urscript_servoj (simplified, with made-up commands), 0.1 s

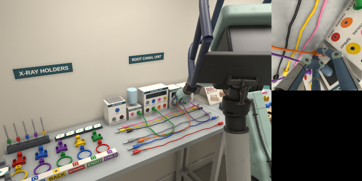R joints 19 8 90 24 36 -32, 621 -146 45, 58 -1 -81, 81 -1 58, 19, tips 0 28 102, 12 2 145, -11 2 145. Torso joints 20. Base. Camera -197 583 553, 83 -44 -36, -47 -88 -2
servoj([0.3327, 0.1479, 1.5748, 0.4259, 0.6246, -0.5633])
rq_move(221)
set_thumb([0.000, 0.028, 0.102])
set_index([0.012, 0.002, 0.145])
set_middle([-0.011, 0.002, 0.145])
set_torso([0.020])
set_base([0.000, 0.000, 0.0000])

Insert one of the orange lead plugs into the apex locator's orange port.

servoj([0.3301, 0.1540, 1.5698, 0.4237, 0.6218, -0.5605])
rq_move(248)
set_thumb([0.000, 0.029, 0.102])
set_index([-0.006, -0.002, 0.135])
set_middle([0.006, -0.001, 0.136])
